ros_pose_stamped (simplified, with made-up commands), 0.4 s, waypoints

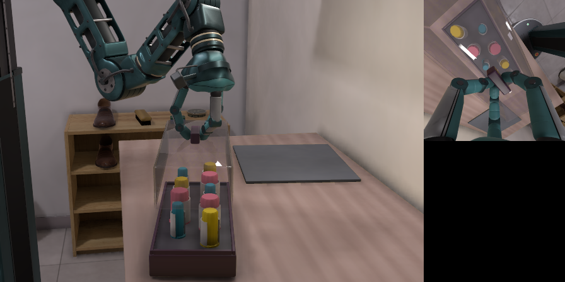R 421 -263 994, -11 7 -99, -48 87 12, 11, tips 0 -8 146, 20 12 152, -8 4 147. Base. Camera 485 -1251 1279, -4 96 -29, 100 5 1
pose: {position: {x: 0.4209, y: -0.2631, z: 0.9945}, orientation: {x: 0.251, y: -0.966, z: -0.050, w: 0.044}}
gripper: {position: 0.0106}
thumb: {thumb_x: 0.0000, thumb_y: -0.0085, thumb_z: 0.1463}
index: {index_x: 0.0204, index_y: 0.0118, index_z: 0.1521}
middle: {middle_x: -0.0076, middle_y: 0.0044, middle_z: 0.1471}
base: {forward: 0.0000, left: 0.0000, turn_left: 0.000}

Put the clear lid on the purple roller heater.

pose: {position: {x: 0.4191, y: -0.2639, z: 0.9535}, orientation: {x: 0.249, y: -0.968, z: -0.036, w: 0.026}}
gripper: {position: 0.0000}
thumb: {thumb_x: 0.0000, thumb_y: 0.0026, thumb_z: 0.1392}
index: {index_x: -0.0126, index_y: -0.0072, index_z: 0.1291}
middle: {middle_x: 0.0114, middle_y: -0.0066, middle_z: 0.1321}
base: {forward: 0.0000, left: 0.0000, turn_left: -0.001}
